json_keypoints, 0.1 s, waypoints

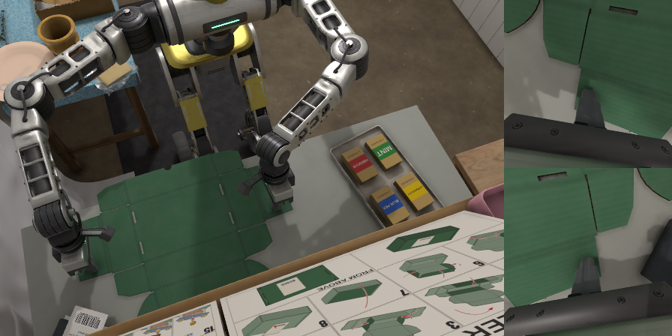R 521 -503 816, 27 -1 -96, 96 -4 27, 0. L 541 -31 816, 27 -2 -96, -96 3 -27, 0. Base. Camera 859 -235 1821, -39 17 -90, 37 93 1
{"right": {"points": [489.3, -501.6, 931.7, 511.6, -503.0, 813.3, 530.9, -503.7, 818.7]}, "left": {"points": [508.6, -29.0, 931.6, 531.1, -30.8, 813.3, 550.4, -31.4, 818.7]}, "base": [0.0, 0.0, 0.000]}

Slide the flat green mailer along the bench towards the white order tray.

{"right": {"points": [475.9, -467.6, 925.8, 496.7, -468.4, 807.2, 516.3, -469.1, 812.4]}, "left": {"points": [495.0, 3.9, 926.0, 516.7, 2.8, 807.6, 536.0, 2.1, 812.8]}, "base": [0.0, 0.1, 0.000]}
